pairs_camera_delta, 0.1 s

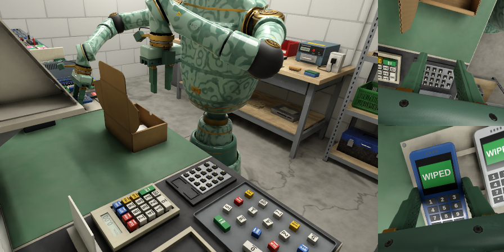R -488 -113 1129, -29 92 28, -62 -40 67, 58. L -83 -115 764, -6 88 48, 75 -28 60, 40. Base. Camera 504, 5 -88 -47

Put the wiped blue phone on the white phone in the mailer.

R: position x=+35 y=-30 z=-12 rotation rx=+0.2 ry=+0.1 rz=-0.1 grip=-10 | L: position x=+1 y=+0 z=+0 | base forward=+0 left=+0 turn_left=+0.0
